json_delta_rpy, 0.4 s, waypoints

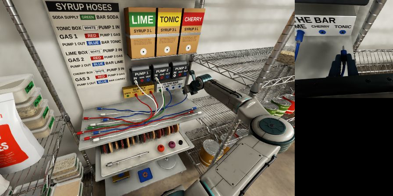R 595 -436 78, 70 -15 -69, -7 -99 14, 13. Base. Head -23 34. Camera 5 115 531, 76 -33 -56, -39 -92 0

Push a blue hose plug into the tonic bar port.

{"arm": {"position": {"x": 39.1, "y": -2.3, "z": 4.5}, "grip": 0.00}, "base": {"forward": -0.1, "left": 0.0, "turn_left": 0.0}}
